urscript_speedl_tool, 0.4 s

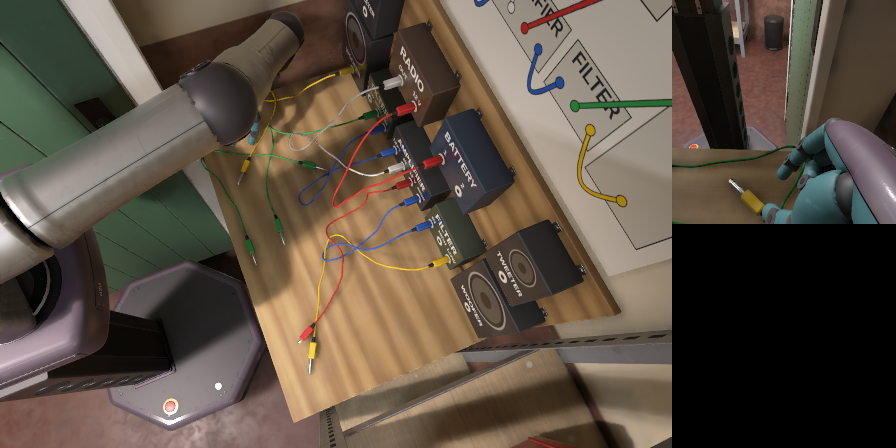R -174 822 452, 5 84 -54, -100 1 -9, 14, tips 15 26 124, 15 67 125, 6 43 74, -10 41 66, -21 39 60. Base. Camera 892, 4 95 30, 100 -4 0

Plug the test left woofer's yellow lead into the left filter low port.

speedl(in_tool([-0.003, -0.002, 0.096, -0.04, -0.02, 0.05]), a=5)
rq_move(216)
set_thumb([0.000, 0.000, 0.000])
set_index([0.000, 0.000, 0.000])
set_middle([0.000, 0.000, 0.000])
set_ring([0.000, 0.000, 0.000])
set_little([0.000, 0.000, 0.000])
set_base([0.000, 0.000, 0.000])
